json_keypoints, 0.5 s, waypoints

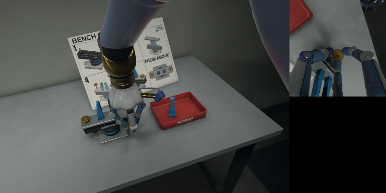R 537 -39 103, 1 1 -100, -10 100 1, 22, tips 0 -19 146, 16 9 146, -16 9 146. Camera 214 144 492, 62 -48 -62, -66 -75 -8
{"arm": {"points": [536.1, -40.2, 222.9, 538.7, -60.1, 102.8, 534.7, -18.7, 103.1], "thumb": [0.0, -19.1, 145.7], "index": [16.5, 9.1, 145.7], "middle": [-16.0, 9.2, 145.9]}}

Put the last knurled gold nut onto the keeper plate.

{"arm": {"points": [605.9, -80.3, 265.6, 607.2, -92.9, 145.5, 604.6, -66.0, 145.7], "thumb": [0.0, -6.4, 139.6], "index": [0.6, 0.4, 137.5], "middle": [0.5, -0.6, 136.5]}}
